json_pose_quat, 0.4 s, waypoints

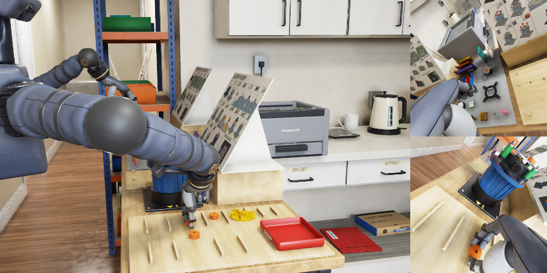R 425 -292 25, 1 4 -100, 36 93 4, 20, tips 15 28 124, 24 62 125, 6 63 125, -10 43 56, -22 42 51. L 472 305 240, 0 0 -100, -100 0 0, 96, tips 15 12 123, 21 -106 124, 4 -106 125, -13 -107 122, -28 -104 102. Base. Camera -62 -1149 446, 52 83 -20, 85 -53 -1
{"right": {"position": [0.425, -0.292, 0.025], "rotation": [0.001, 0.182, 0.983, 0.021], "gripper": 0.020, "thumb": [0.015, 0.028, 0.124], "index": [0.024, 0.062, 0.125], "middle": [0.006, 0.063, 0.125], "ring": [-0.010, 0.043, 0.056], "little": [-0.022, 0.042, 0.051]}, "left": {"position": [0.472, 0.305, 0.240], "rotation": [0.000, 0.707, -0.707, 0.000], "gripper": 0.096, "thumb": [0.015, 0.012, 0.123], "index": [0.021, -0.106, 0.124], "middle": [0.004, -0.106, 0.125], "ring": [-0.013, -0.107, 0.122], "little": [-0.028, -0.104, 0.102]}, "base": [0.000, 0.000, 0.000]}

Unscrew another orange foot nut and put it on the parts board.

{"right": {"position": [0.424, -0.292, 0.061], "rotation": [0.002, 0.208, 0.978, 0.021], "gripper": 0.033, "thumb": [0.015, 0.021, 0.124], "index": [0.024, 0.071, 0.125], "middle": [0.006, 0.072, 0.125], "ring": [-0.010, 0.042, 0.058], "little": [-0.021, 0.041, 0.051]}, "left": {"position": [0.471, 0.305, 0.240]}}
